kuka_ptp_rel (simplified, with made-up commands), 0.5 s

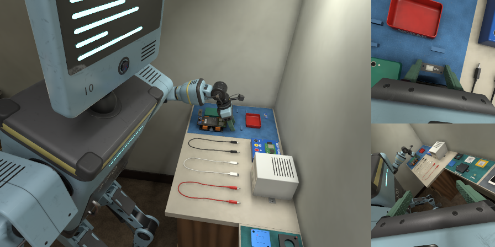R joints 30 81 26 120 -41 77 -22, 368 -300 1139, 14 85 -51, 89 -34 -31, 110. L joints -3 51 39 113 -124 80 7, 369 585 817, 39 8 -92, 19 -98 -1, 55. Torso joints 401. Base. Camera 485 -392 1567, -28 74 -61, 94 35 0

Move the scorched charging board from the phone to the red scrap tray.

R: PTP_REL {A1 -0.01, A2 -0.05, A3 0.03, A4 0.00, A5 -0.02, A6 0.04, A7 0.01}
L: PTP_REL {A1 -0.18, A2 0.41, A3 1.09, A4 0.71, A5 0.65, A6 1.07, A7 0.34}
L: GRIP(70.0)
